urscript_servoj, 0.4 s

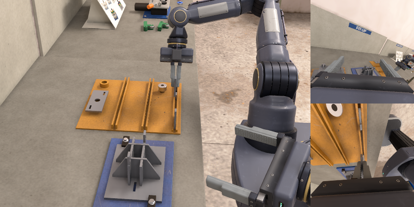R joints 89 44 88 107 -35 75 -81, 360 -314 109, -1 50 -87, -100 -1 0, 5. L joints 38 -32 -32 134 61 84 72, 261 308 324, 88 -47 -7, -44 -86 26, 110. Torso joints 506. Base. Camera 356 801 736, 5 -84 -54, -100 -7 2
servoj([1.5545, 0.7654, 1.5369, 1.8632, -0.6193, 1.3138, -1.4218]) # right
rq_move(243) # right
servoj([0.6697, -0.5549, -0.5502, 2.3422, 1.0730, 1.4575, 1.2636]) # left
rq_move(0) # left
set_torso([0.506])
set_base([0.000, 0.000, 0.0000])

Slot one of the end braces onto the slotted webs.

servoj([1.2451, 0.7369, 1.4341, 1.8664, -0.6023, 1.2016, -1.2066]) # right
rq_move(254) # right
servoj([0.6693, -0.5541, -0.5509, 2.3427, 1.0725, 1.4576, 1.2625]) # left
set_base([0.000, 0.000, 0.0001])
